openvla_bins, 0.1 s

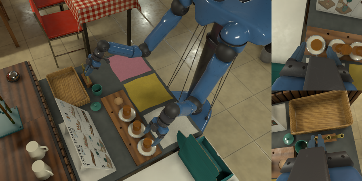R -317 -112 1566, -53 71 47, -50 -71 50, 11. L 78 255 1300, -45 71 54, -47 -70 54, 75. Base. Camera 2130, 3 -59 -81

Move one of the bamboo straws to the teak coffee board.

128 128 127 128 128 128 22 129 128 128 129 128 128 204 128 128 128
